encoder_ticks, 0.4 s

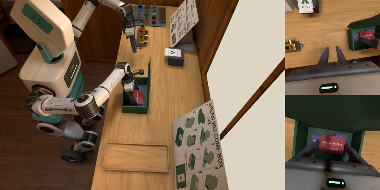R joints 113 13 -106 92 -83 74 72, 507 -7 39, 28 2 -96, 9 -100 0, 112. L joints 145 49 -123 99 -59 86 46, 461 261 183, 18 -7 -98, 7 -99 9, 30. Torso joints 246. Base. Camera 595 -702 1029, -4 58 -81, 99 11 2
3330,2195,844,3092,1098,2895,2870,112,3695,2609,649,3177,1371,3029,2572,30,246,0,0,2048

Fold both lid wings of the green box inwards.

3359,2203,875,3068,1137,2937,2821,107,3656,2572,673,3123,1379,3051,2449,30,246,0,0,2048
